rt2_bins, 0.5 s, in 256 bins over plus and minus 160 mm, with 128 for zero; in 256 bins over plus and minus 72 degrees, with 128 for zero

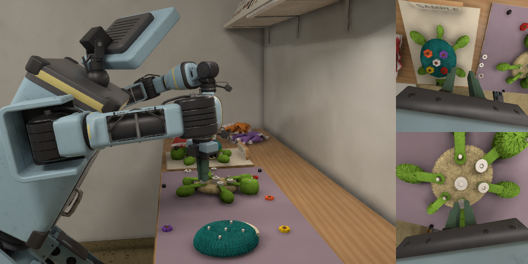R 448 41 63, 1 -1 -100, 54 -84 1, 12. L 507 373 191, -1 -1 -100, -13 -99 1, 28. Base. Camera 352 -1102 440, 7 98 -19, 100 -8 -3

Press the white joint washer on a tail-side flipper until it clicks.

0 128 128 129 128 128 128 182 128 128 128 128 128 128 190 128 128 128
